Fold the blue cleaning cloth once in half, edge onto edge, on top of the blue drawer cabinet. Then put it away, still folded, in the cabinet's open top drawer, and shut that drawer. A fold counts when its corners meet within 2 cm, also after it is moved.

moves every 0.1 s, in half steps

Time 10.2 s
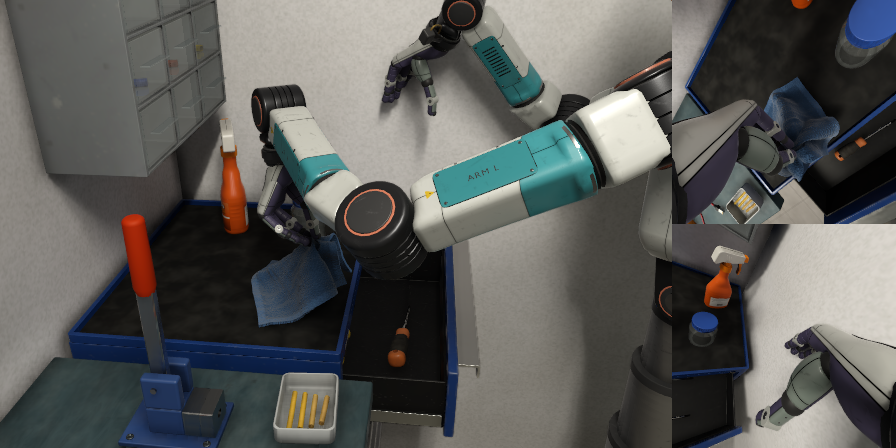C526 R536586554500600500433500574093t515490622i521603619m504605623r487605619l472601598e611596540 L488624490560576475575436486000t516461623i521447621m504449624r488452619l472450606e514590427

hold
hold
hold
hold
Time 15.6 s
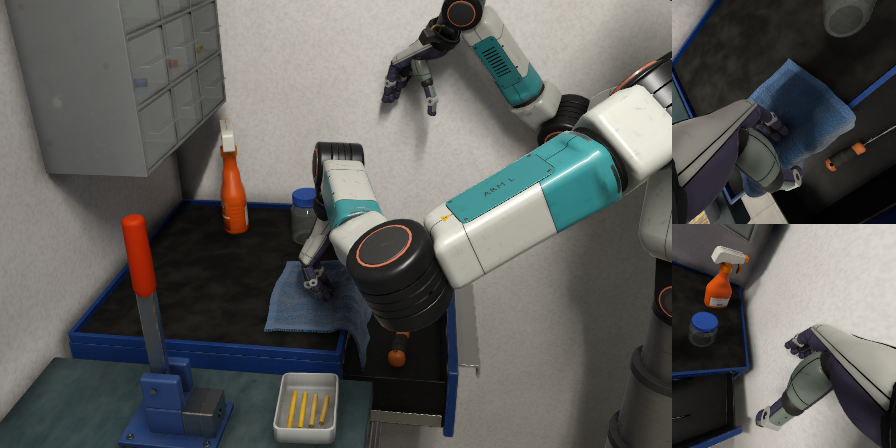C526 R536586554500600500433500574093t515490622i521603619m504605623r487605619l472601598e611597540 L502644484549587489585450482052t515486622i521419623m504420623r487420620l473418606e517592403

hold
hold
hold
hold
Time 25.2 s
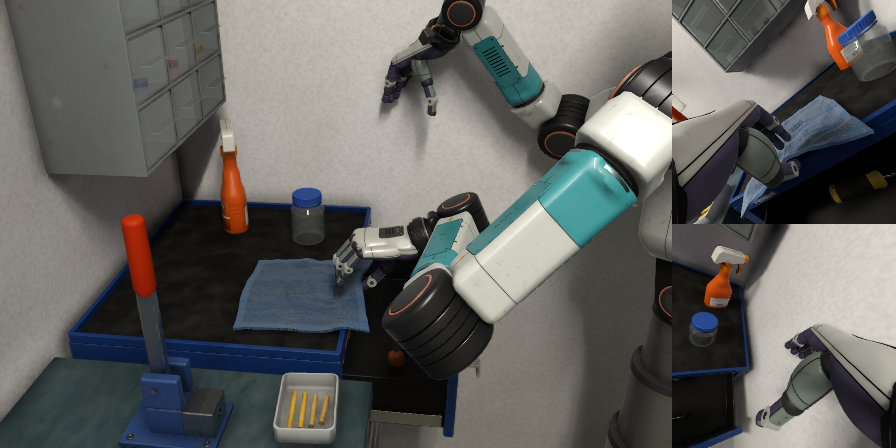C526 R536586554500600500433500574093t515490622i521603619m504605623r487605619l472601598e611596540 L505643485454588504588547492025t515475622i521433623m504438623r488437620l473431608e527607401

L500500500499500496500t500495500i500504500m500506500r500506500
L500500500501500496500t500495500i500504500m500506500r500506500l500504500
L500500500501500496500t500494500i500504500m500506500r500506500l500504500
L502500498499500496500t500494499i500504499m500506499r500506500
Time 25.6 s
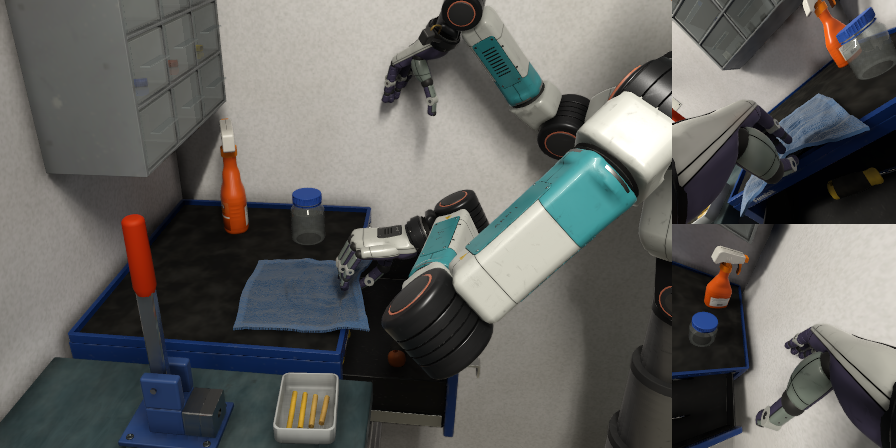C526 R536586554500600500433500574093t515490622i521603619m504605623r487605619l472601598e611596540 L505643485457590504590544492013t515469622i521438623m504446623r488445620l472437608e527607401

L502500498499500496500t500494500i500505499m500506500r500506500l500504500
L502500500499500496500t500495500m500505500r500506500l500503500
Lt500495500i499500500l500504500
Lt500494500i500501500l500504500
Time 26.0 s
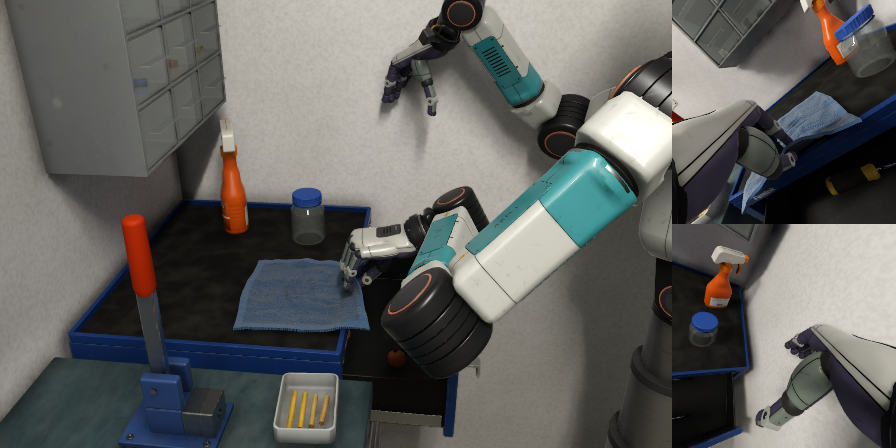C526 R536586554500600500433500574093t515490622i521603619m504605623r487605619l472601598e611596540 L505644485459591503591541492003t516464622i521442622m504451624r488452620l472442608e527607401

Lt499493500i500504499l500504499
Lt499493499l500504499
Lt500492499i500505499l500504499
Lt500497499i500505499l500499500
hold
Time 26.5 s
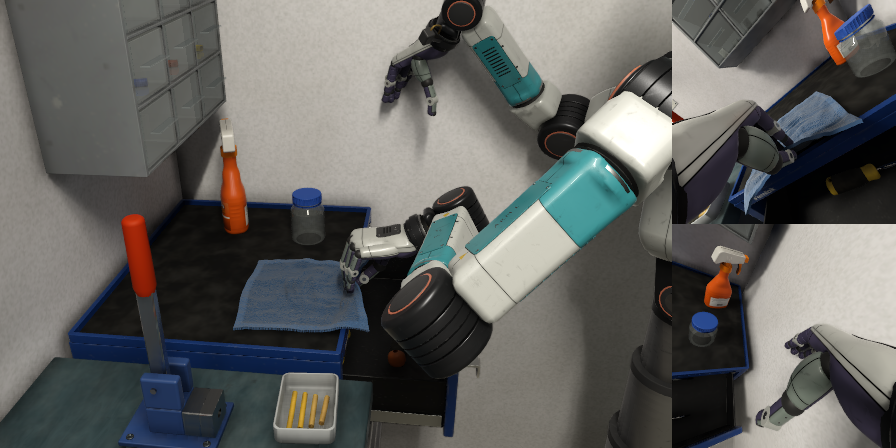C526 R536586554500600500433500574093t515490622i521603619m504605623r487605619l472601598e611596540 L505643485459591503591541492000t515461624i521445621m504449625r488452620l472447606e527607401

L492498500501500496500i500505498l500498501
L475494501500500488500i500505498l500499501
L463492503499500484500
L456492503499500485500i499501500l500503499
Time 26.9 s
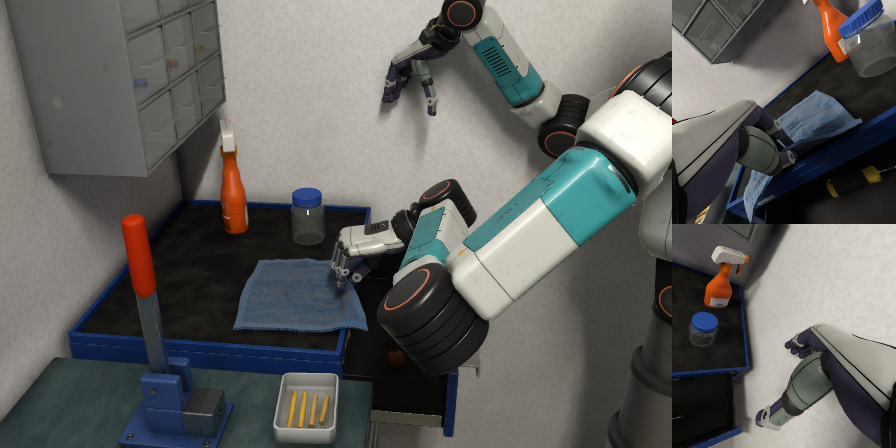C526 R536586554500600500433500574093t515490622i521603619m504605623r487605619l472601598e611596540 L501643485466594503594534492000t515463624i522447620m504450624r488452620l472445607e525604400

L454496503498500487500i499493502l500505499
L454498503498502487500i499495501e484476499
L450496504500500490500i500499500e484476499
L450498504500500490500l500501500
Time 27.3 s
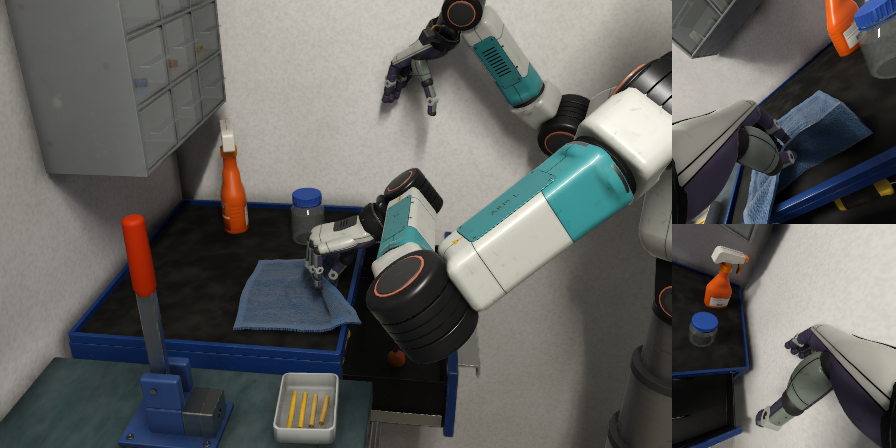C526 R536586554500600500433500574093t515490622i521603619m504605623r487605619l472601598e611596540 L491642486475597502596525492002t515462624i521443621m504450624r488452620l472449606e522599400

L450500504500500492500i500498501
L452500505499500494500
L454498505499500494500
L456500503i500502500
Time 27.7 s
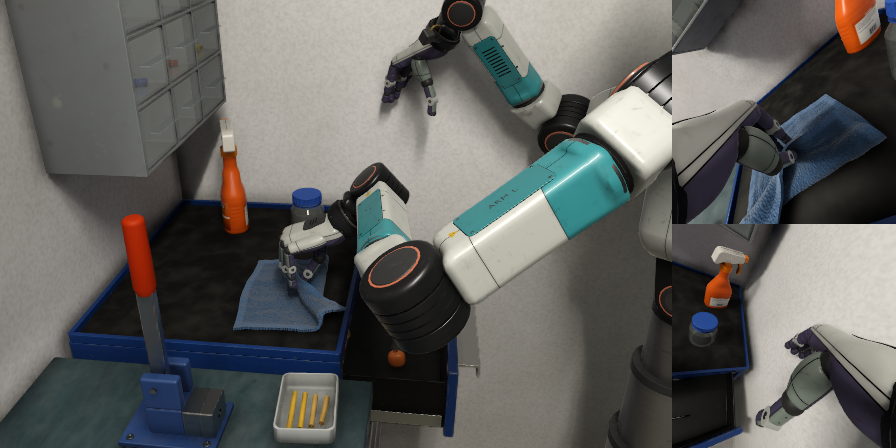C526 R536586554500600500433500574093t515490622i521603619m504605623r487605619l472601598e611596540 L480643487481598502598519491002t515462624i521441622m504450624r488452620l472450606e520597401

L459502502500500498500i500504499
L461502502501500496500i500505499
L460500504i500504499
L460500504500500498500i500503499
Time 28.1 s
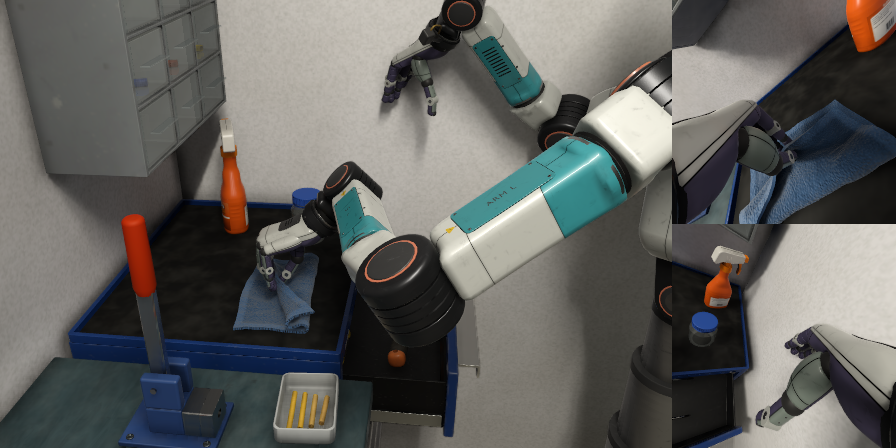C526 R536586554500600500433500574093t515490622i521603619m504605623r487605619l472601598e611596540 L471643488483599502598517491000t515462624i521445621m504450624r488452620l472450606e519596403

L462500505i500504499
L467502504
L479502502500500500500
L492498500i500504499
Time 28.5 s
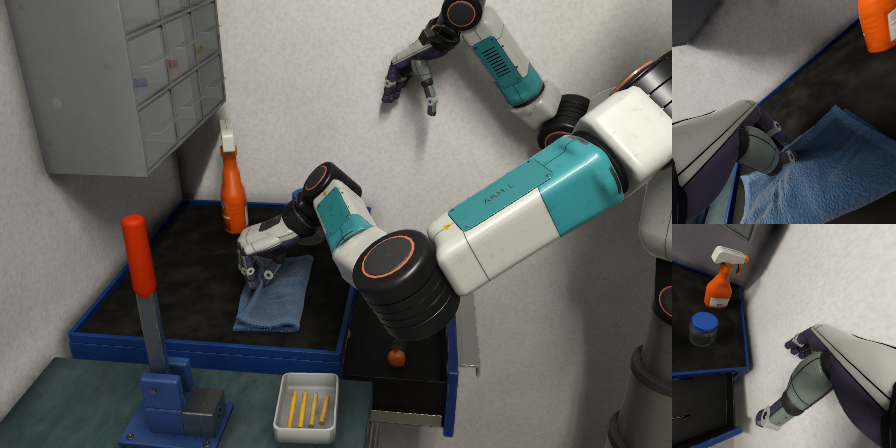C526 R536586554500600500433500574093t515490622i521603619m504605623r487605619l472601598e611596540 L464644488484599502598516491000t516463624i521447621m504450624r488452620l472450606e519596405

Li500505498
L500498498500500500500t500495498i500502499
Lt500488496i499504499m501505498
Lt501481492i499507497m501507496
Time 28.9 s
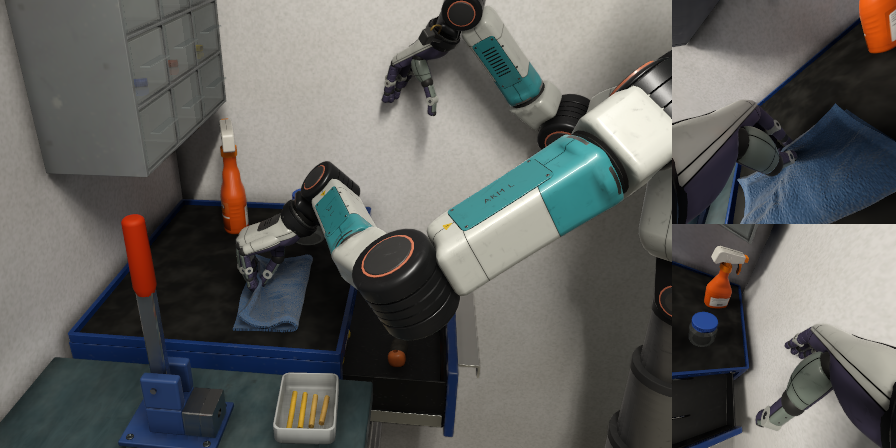C526 R536586554500600500433500574093t515490622i521603619m504605623r487605619l472601598e611596540 L464644488484599502598516491000t516462623i521447621m504450624r488452620l472450606e518596405

Lt502477490i499510497m501508496
hold
L500502500500502502500
L497504504
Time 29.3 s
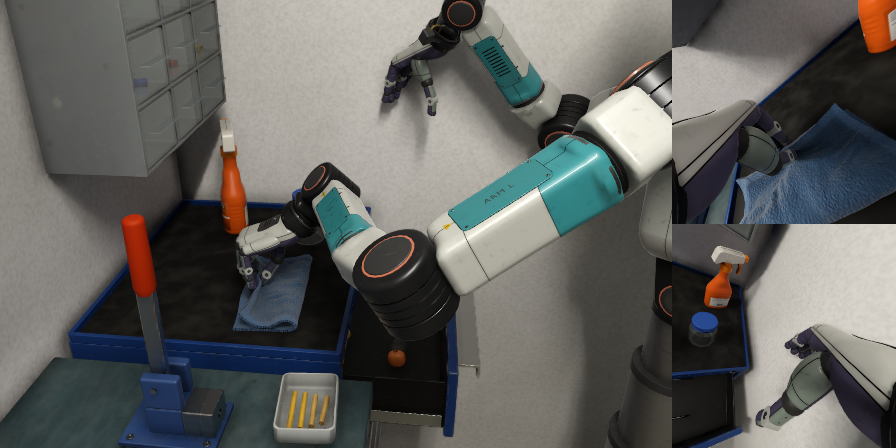C526 R536586554500600500433500574093t515490622i521603619m504605623r487605619l472601598e611596540 L464644488483599501598517490000t516461623i522448620m505450624r488452620l472450606e519596405

L495506503499504504500
L495504505501506504500
L496504501
hold
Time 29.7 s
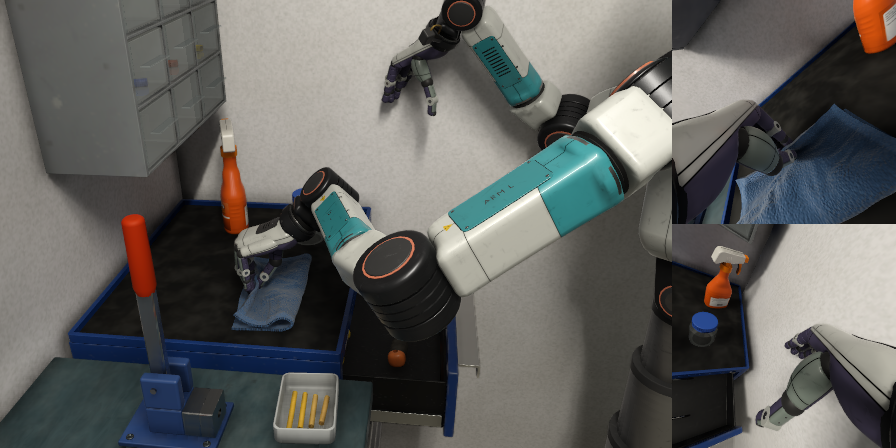C526 R536586554500600500433500574093t515490622i521603619m504605623r487605619l472601598e611596540 L463645489482598502598518488000t516461623i522447620m505450624r488452620l472450606e519596405

L500498500500500502500
hold
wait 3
L500496500m500508496
L498492502t501488494i499501499m499499498r499493501l498493501
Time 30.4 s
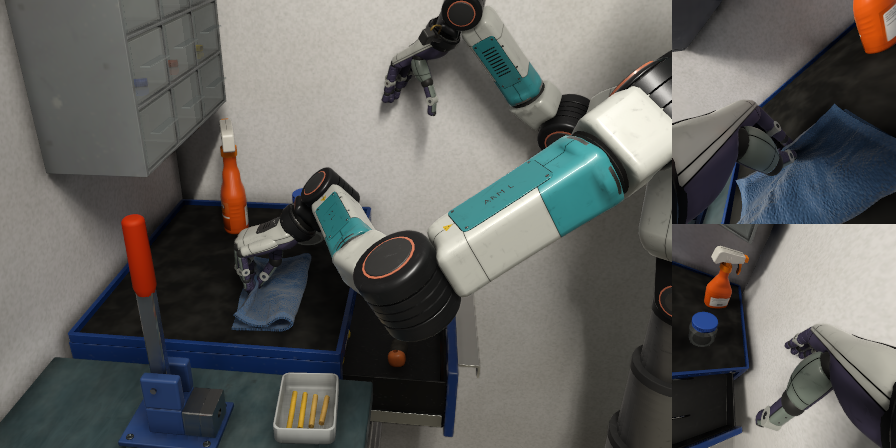C526 R536586554500600500433500574093t515490622i521603619m504605623r487605619l472601598e611596540 L463645489481598502597519488000t516461623i522447620m504450624r488452620l472450606e519597405

L496490499t499508498i499485502m499485500r499480502l498480502
L498490500t499522499i499474502m500474499r499473500l500473500
L498490500t500526500i500476501m501472500r500478499l501479499
L498488500t500518501m501485499r501489498
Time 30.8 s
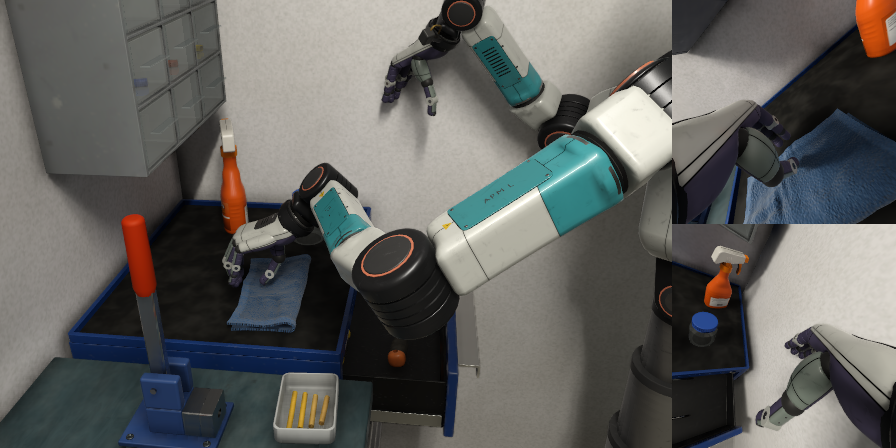C526 R536586554500600500433500574093t515490622i521603619m504605623r487605619l472601598e611596540 L462643489481598502597519488038t515478622i521425623m504426624r486427621l471424608e518596405

L498486498t500507500i500495500m500493499r501492499l501494499
L500482498m500499499l501496499
L501474494500500498500e491482492
L502470488501500496500
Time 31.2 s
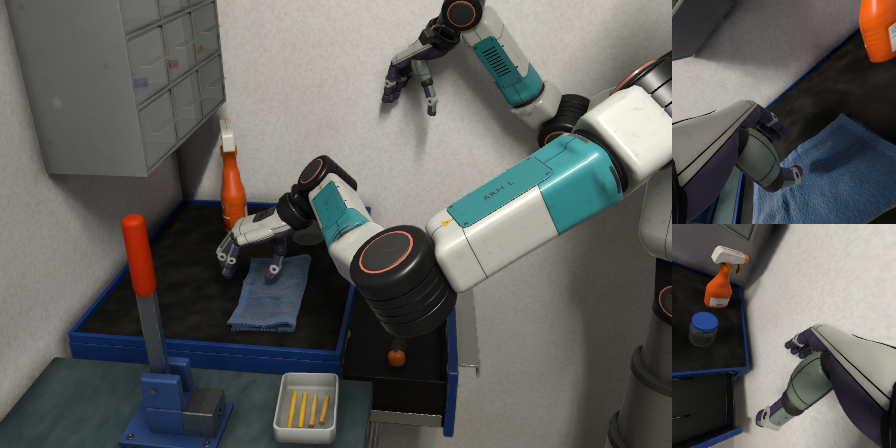C526 R536587554500600500433500574093t515490622i521603619m504605623r487605619l472601598e611596540 L462639489481598502597519488050t515485622i521420623m504420623r487419620l472418606e517594404

L504478470500498490500
L509492455498498481500
L511500445496498477500
L511502443496496477500
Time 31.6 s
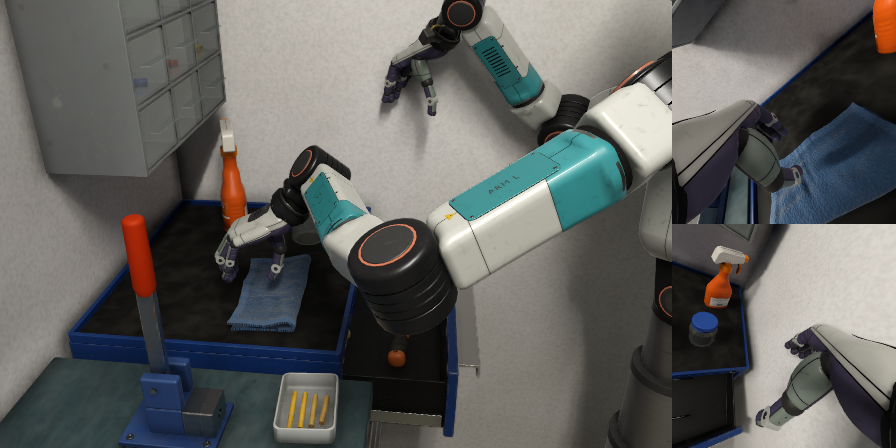C526 R536586554500600500433500574093t515490622i521603619m504605623r487605619l472601598e611596540 L464636480493600501599507489050t515485622i521420623m504420623r487419620l472418606e517588397

L513504447496496477500
L511504455498498481500
L507502475498498489500
L502500492499500496500
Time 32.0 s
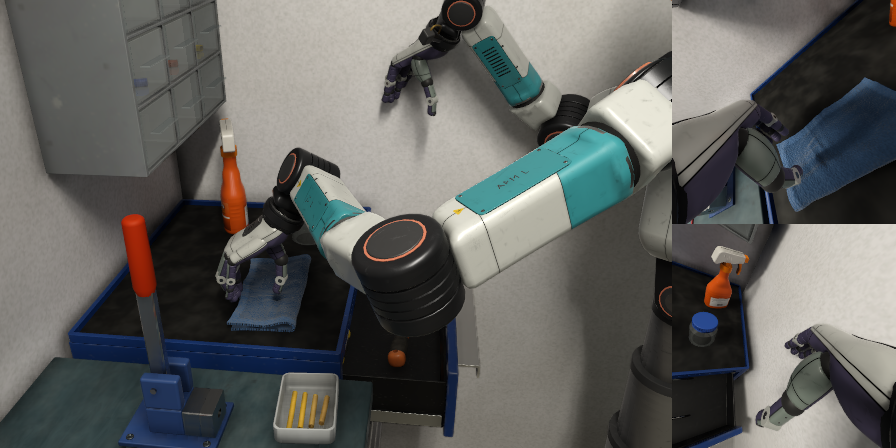C526 R536586553500600500433500574093t515490622i521603619m504605623r487605619l472601598e611596540 L466637471506600499599494491050t515485622i521420623m504420623r487419620l472418606e517584391

L500498500
L500498500500500500500
L498500500t500502500i500498500m500498500r500499500l500499500
L490510500503502496500
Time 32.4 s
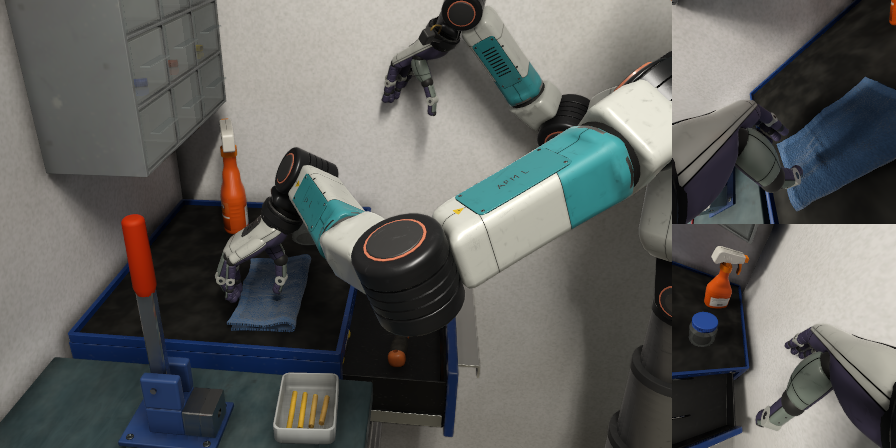C526 R536586553500600500433500574093t515490622i521603619m504605623r487605619l472601598e611596540 L466638471507600499599493491052t515486622i521419623m504419623r487419620l472418606e517584391

L481522502506504491500t500501500i500499500l500499500
L481526502506504491500
L485524501505504495500
L492524500
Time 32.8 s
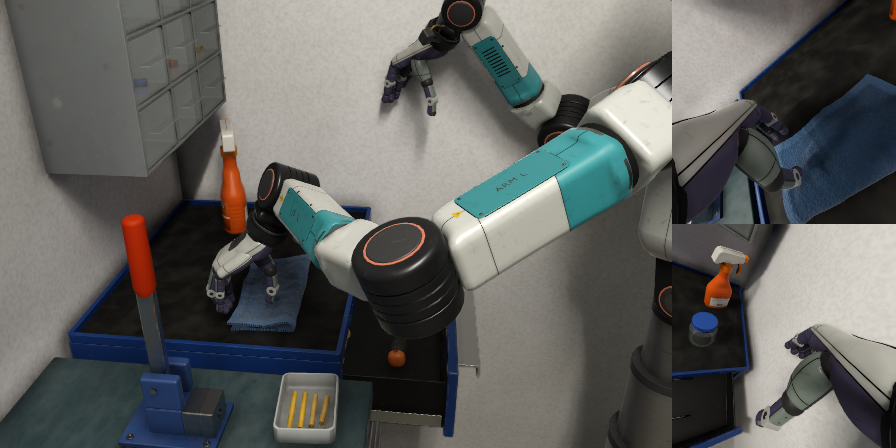C526 R536586554500600500433500574093t515490622i521603619m504605623r487605619l472601598e611596540 L462643471513599503598488487053t515486622i521419623m504418622r487418620l472417606e517586392

L498524502502500498500
L500522500
L500520498
hold
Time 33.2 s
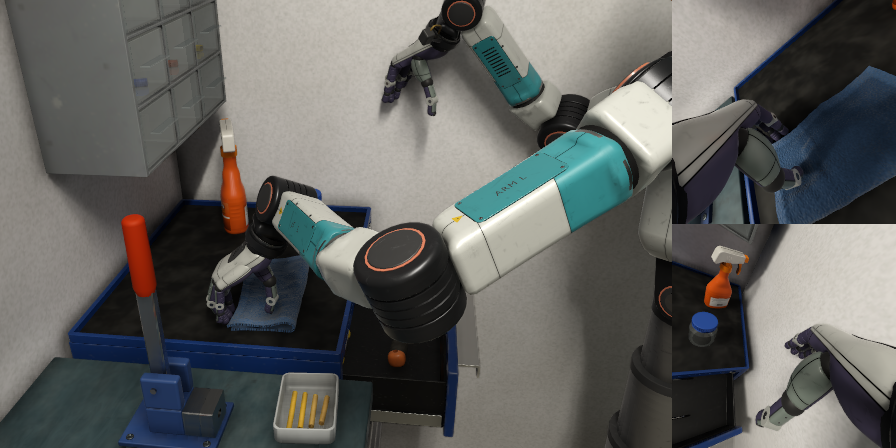C526 R536586554500600500433500574093t515490622i521603619m504605623r487605619l472601598e611596540 L462648471513599504598488487053t515486622i521419623m504419622r487418620l472417606e518588393

L502504500
hold
Lm500499501
Lt500498500m500501501r500502500l500502500
L504504499t500495500i500504500m500504501r500505500l500505501
L506504499499500496500l500503501
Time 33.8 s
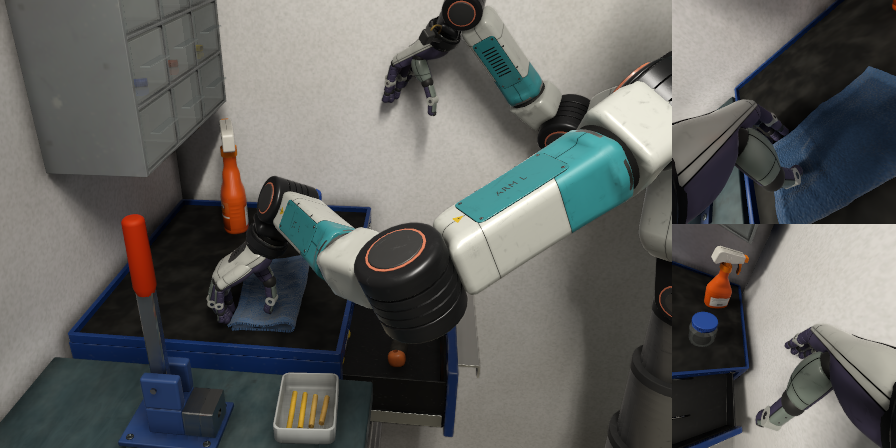C526 R536586554500600500433500574093t515490622i521603619m504605623r487605619l472601598e611596540 L462647472513599504598488488049t515484622i521421623m504420623r487421620l472420607e518588393

L508506500m500505500r500505500l500501500
L509506498499500494500i500504500m500505500r500506500l500502500
L511506498i500505500m500505500r500506500l500504501
L509506498499500494500t500498500i500506500m500505500r500506500
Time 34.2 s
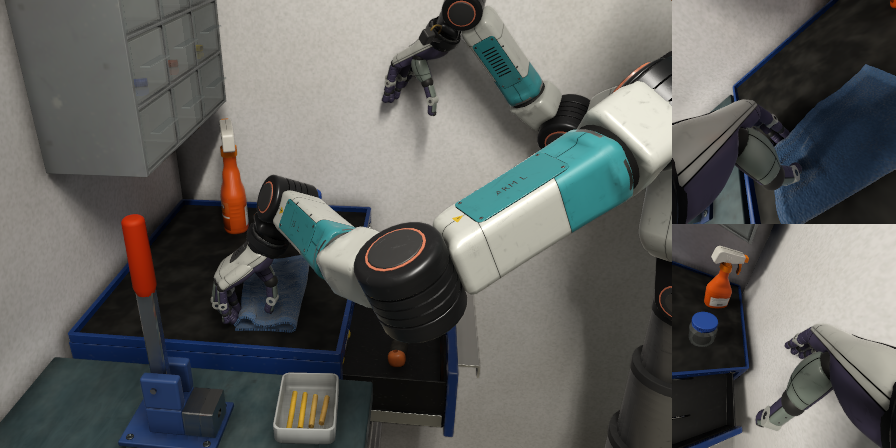C526 R536586554500600500433500574093t515490622i521603619m504605623r487605619l472601598e611596540 L463648471515599503598486488041t515481622i521426623m504424623r487428620l472423607e518588393

L509506498499500494500t500496500i500506500m500505500r500506500l500504501
L509506498500500492500t500496500i500506500r500506500l500504500
L509506498500500492500t500495500i500507500m500504500r500506500l500505500
L508506500500500492500t500495500i500507500m500504501r500506500l500505500
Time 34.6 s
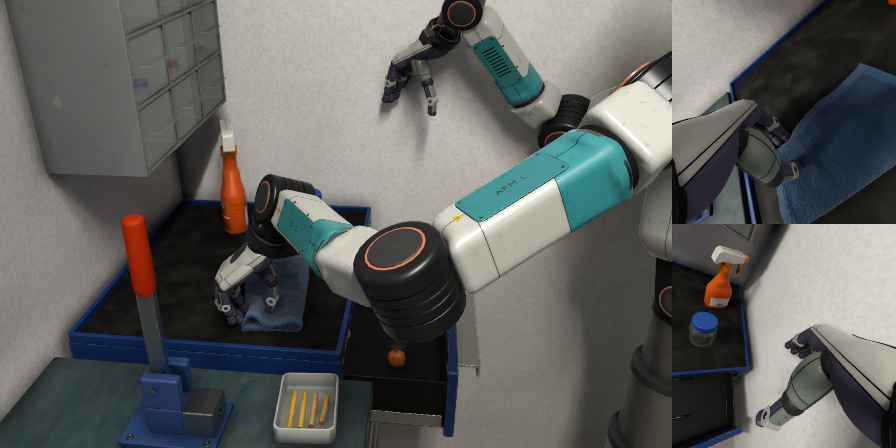C526 R536586554500600500433500574093t515490622i521603619m504605623r487605619l472601598e611596540 L464648471519598503597481487031t515477622i521433623m504429622r487436620l472429608e518587393

L510506500498500491500t500495500i500507499r500506500l500506500
L510504500498500489500t500495500i500507499m500503501r500506500l500506500
L509506498498500487500t500495500m500504500r500506500l500505500
L509506498498500487500t500495500m500504501r500506500l500504500
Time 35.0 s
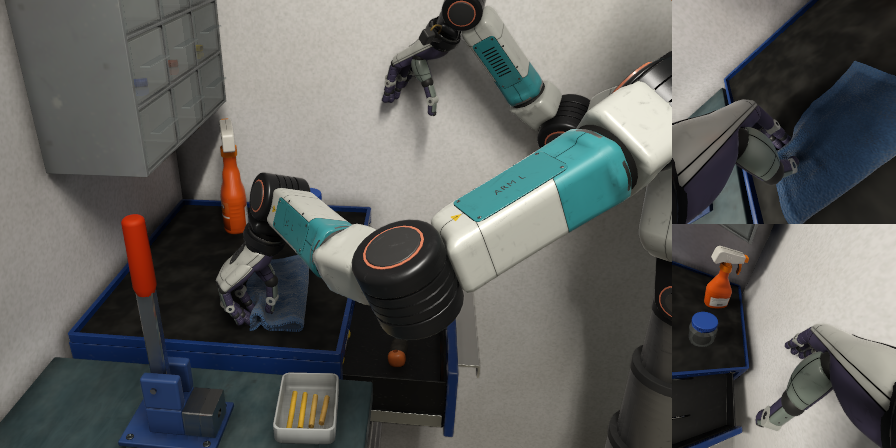C526 R536586554500600500433500574093t515490622i521603619m504605623r487605619l472601598e611596540 L466648471526597502596475488018t515471622i521441622m504436622r487443620l472436608e517588394

L509506498500500490500t500494500i500503500m500503501r500506500l500504500
L508504500499500494500t500494500i500504499m500503501r500506500l500504500
Lt500494500i500505499m500503501r500506499l500504500
L506504499t500494500i500504499m500503501l500504500
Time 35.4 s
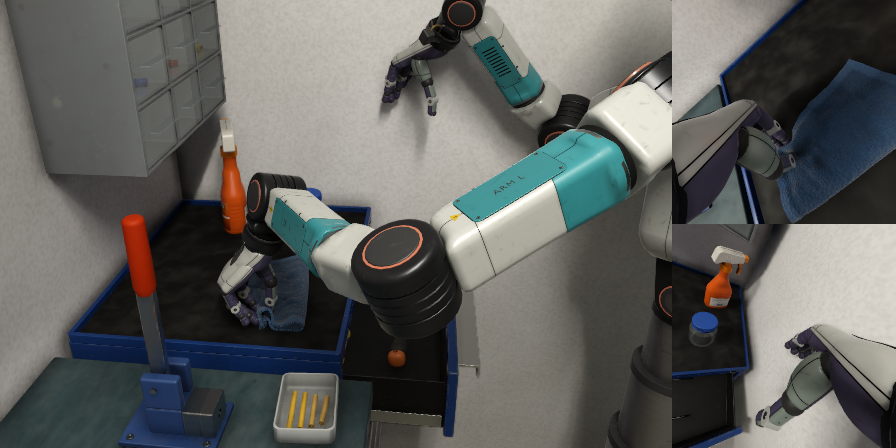C526 R536586554500600500433500574093t515490622i521603619m504605623r487605619l472601598e611596540 L467648471529596501595471488008t515466623i521445621m504442622r487451620l472440608e517588395

Lt500493499i500503499m500504500l500504500
Lt500493499i500504499m500504500l500505499
L502504498t500497499m500504500r500501500l500505499
Li500503499m500504500l500504499
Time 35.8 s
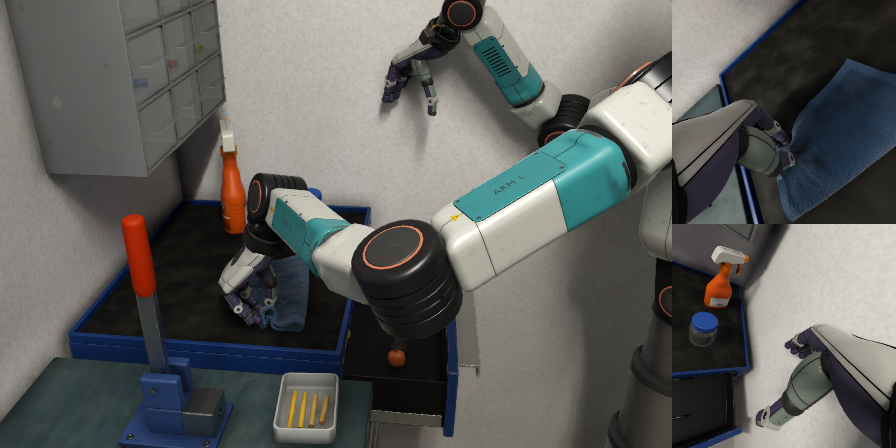C526 R536586554500600500433500574093t515490622i521603619m504605623r487605619l472601598e611596540 L467648471529596501595471488004t515464623i521446621m504446623r487452619l472446607e517588394

Li500504499m500505500l500501500
Li500505499m500505500l500499500
L502502498m500506500l500501500
L504492501495502503500t500490497i499503499m500502499l500503499
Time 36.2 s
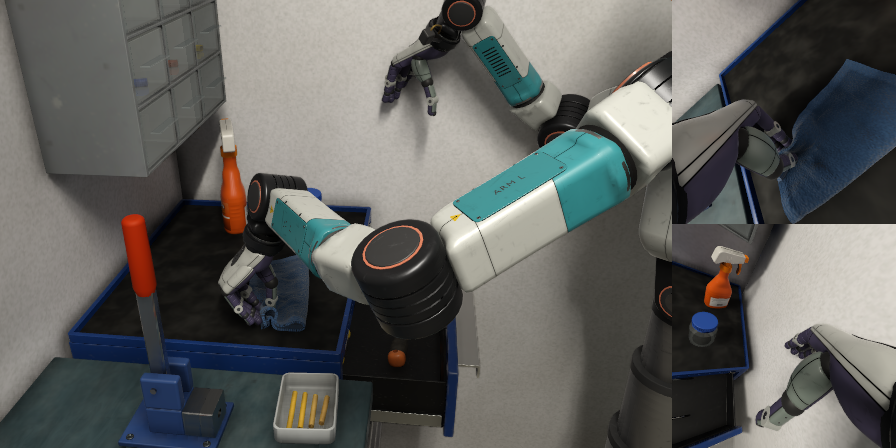C526 R536586554500600500433500574093t515490622i521603619m504605623r487605619l472601598e611596540 L467648471529596501595471488003t515466623i521448620m504449624r487452619l472447607e517588394

L505482503492502509500t502478492i499508497m501505497
L507476507489504514500t503468485i499514494m501508495
L509474508487504516500t504467483i499516493m501510495
L510470510484506517500
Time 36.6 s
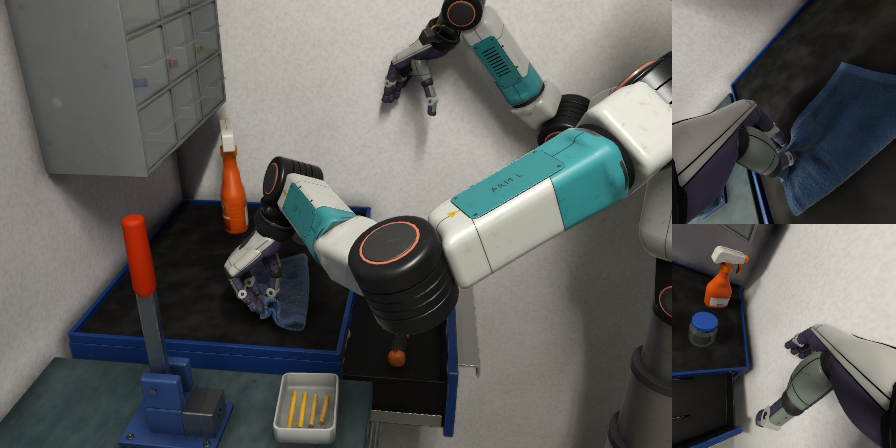C526 R536586554500600500433500574093t515490622i521603619m504605623r487605619l472601598e611596540 L468643472519598491597480487000t514462623i518448620m504449623r487452619l472450606e517587396

L510468510482510521500
L514470513481510523500
L512472513482508521500e492496519
L509482506489506512500
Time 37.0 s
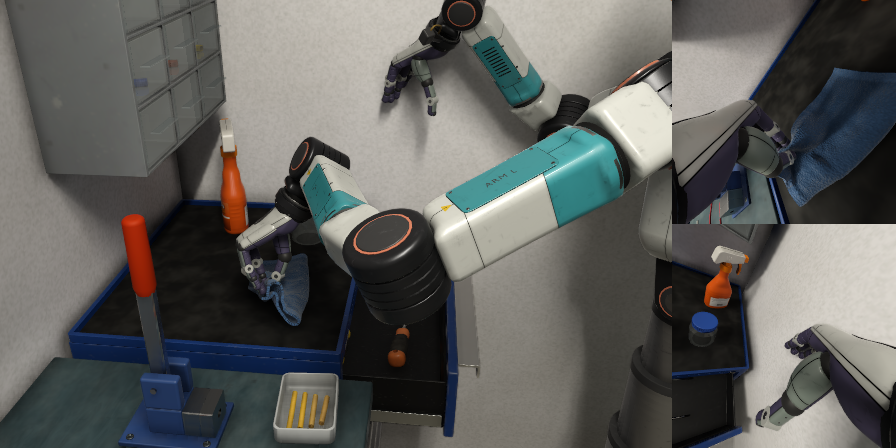C526 R536586554500600500433500574093t515490622i521603619m504605623r487605619l472601598e611596540 L470637474503597477598493482000t515462622i519448620m505449624r487452619l472450606e515587399

hold
L500500498
hold
hold
hold
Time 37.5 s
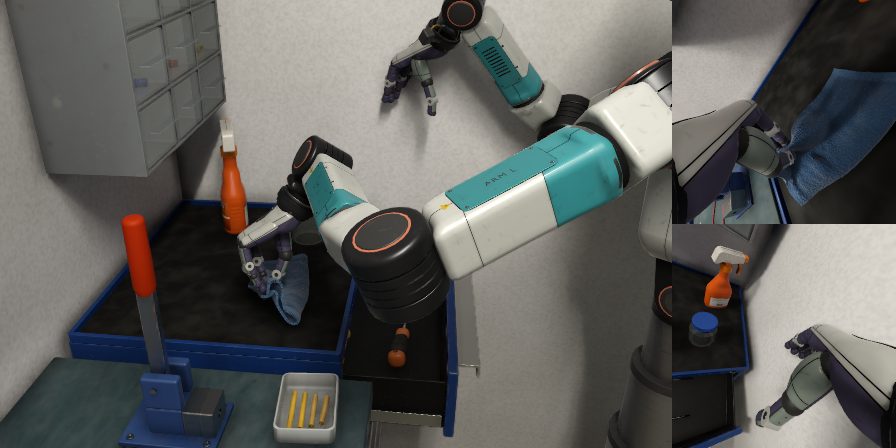C526 R536586554500600500433500574093t515490622i521603619m504605623r487605619l472601598e611596540 L470637474502597477598493482000t515462622i519448620m505449624r487452619l472450606e515586400

R500496498 L500496500
R500486498e497490493 L500486500e505500503
R502474500e498480489 L502474500e509494504
R502462500e498468489 L502462498e509482504
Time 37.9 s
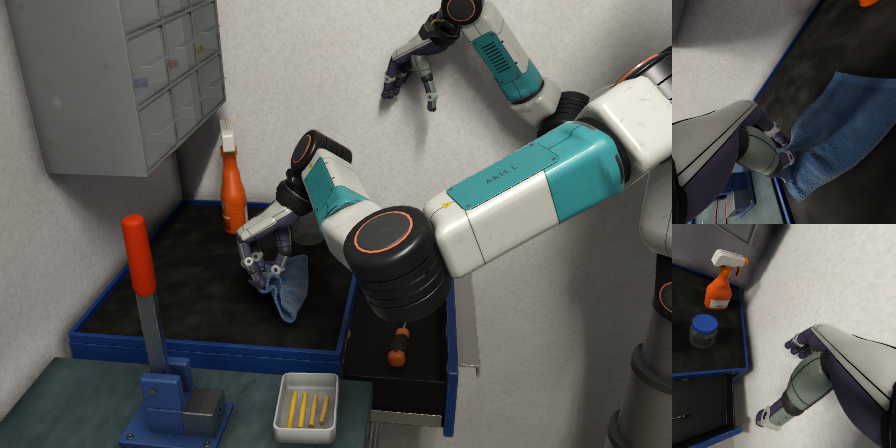C526 R536583553500600500433500574093t515490622i521603619m504605623r487605619l472601598e610594539 L470634474502597477598493482000t515462622i519448620m505449624r487452619l472450606e516586400

R502454500e496460491 L502454498e507476504
R500448498e492456490 L500448500e507474505
R500452498e496458491 L500452500e507472505
R500454500e497458493 L500456498e505468505
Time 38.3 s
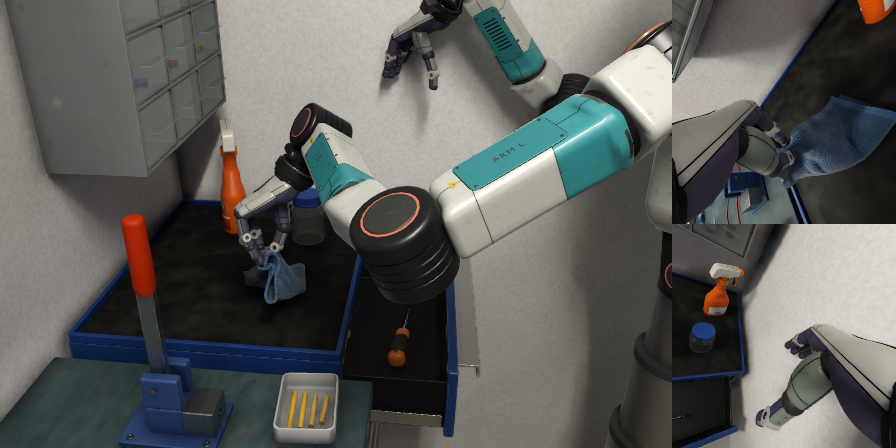C526 R536573553500600500433500574093t515490622i521603619m504605623r487605619l472601598e609585537 L470623474502597477598493482000t515462622i519448620m505449624r487452619l472450606e518580401

R502460500e501462494 L500460498e505468503
R502458500e499462494 L502458500e505470505
R500460500e499462494 L502460500e505470505
R500462498e499462494 L502460500e505470505
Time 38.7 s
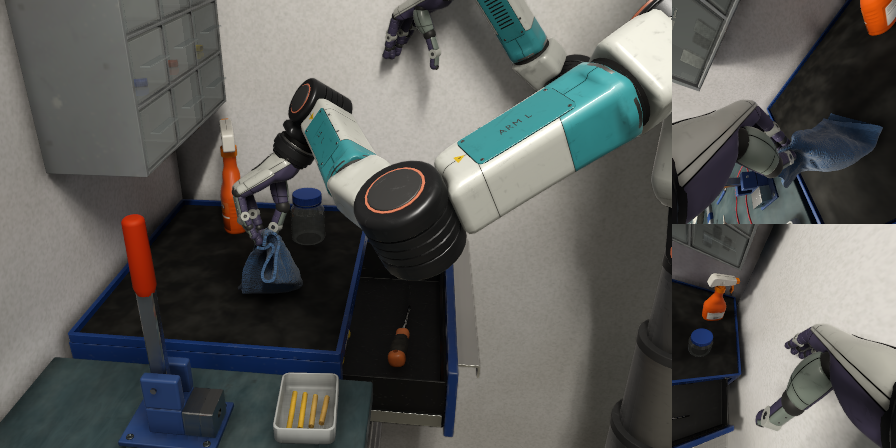C526 R536564554500600500433500574093t515490622i521603619m504605623r487605619l472601598e608576536 L470614474503597477598493482000t515462622i519448620m505449624r487452619l472450606e519573401

R500462498e499462494 L500460500e505468505
R500458500e499460494 L500458500e505468505
R502454500e497458493 L500456498e505468505
R502456500e497460493 L500456498e507470505
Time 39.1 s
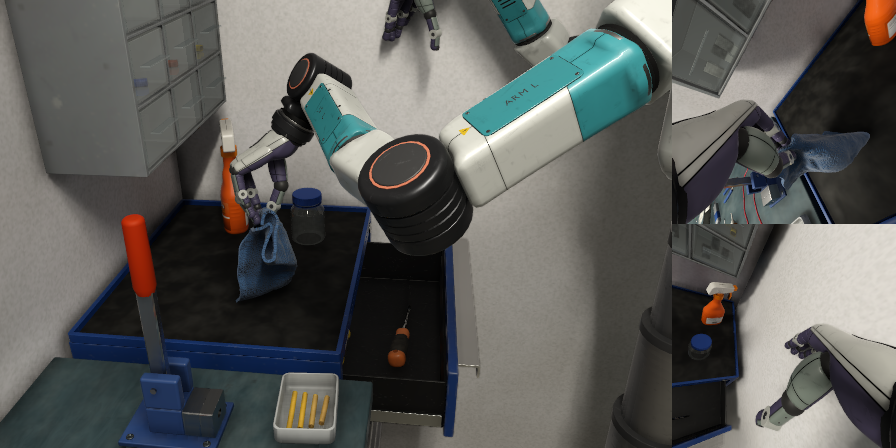C526 R536555554500600500433500574093t515490622i521603619m504605623r487605619l472601598e608567534 L470605474503597477598493482000t515462622i519448620m505449624r487452619l472450606e520566402

R500458500e497462493 L502458500e507472507
R500464500e498466491 L502464500e509476508
R500472498e502472490 L500472500498500500500e511480506
R502484498e502484490 L500484498e511492506
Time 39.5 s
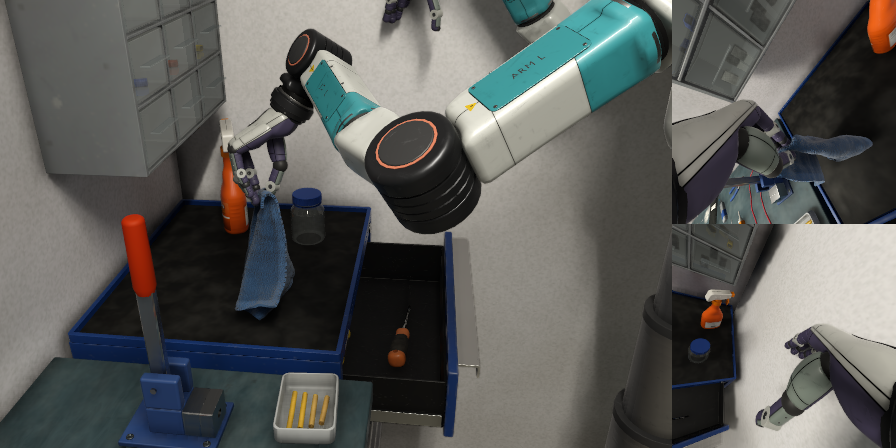C526 R536547554500600500433500574093t515490622i521603619m504605623r487605619l472601598e608559533 L470597474503597477598493482000t515462622i519448620m505449624r487452619l472450606e522561403

Re499496494 Le507504504
hold
R500498500
hold
